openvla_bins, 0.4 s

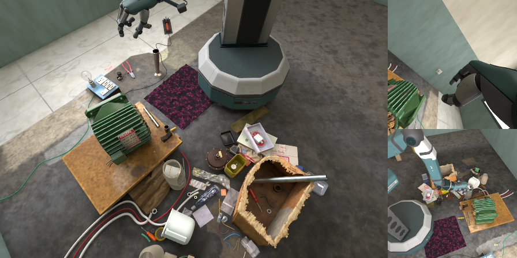R -213 -314 614, -46 57 68, -70 24 -67, 18, tips 15 23 125, 15 70 125, 6 43 75. Camera 1015, -3 -47 -88

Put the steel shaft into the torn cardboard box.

129 144 158 128 128 128 49 128 128 128 128 128 128 128 128 128
